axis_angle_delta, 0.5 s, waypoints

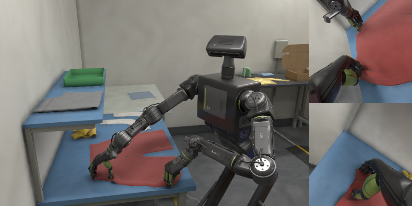R 672 -132 836, 2 -2 -100, 81 -59 3, 64, tips 15 7 124, 21 87 125, 4 87 126, -13 87 122, -28 89 109. L 406 83 836, 0 0 -100, -93 36 -1, 0, tips 14 -58 116, 26 -59 125, 3 -54 123, -12 -53 122, -28 -55 109. Base. Camera 1010 967 1574, -48 -82 -31, -86 51 -1

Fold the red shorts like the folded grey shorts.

right position: 0.0 0.0 -0.2; rotation: -0.53 -0.85 0.04 1.0; gripper: 7.2; thumb: 0.0 -0.6 0.0; index: 0.0 0.2 0.0; middle: -0.1 0.2 -0.1; ring: 0.0 0.3 0.0; little: 0.0 0.0 0.0
left position: 0.0 -0.1 -0.2; rotation: 0.61 0.80 0.02 0.1; thumb: 0.6 -1.9 -1.4; index: -0.7 2.3 -1.1; middle: 0.1 0.7 -0.4; ring: 0.0 0.0 0.0; little: 0.0 0.0 0.0
base: 0.0 0.1 0.0
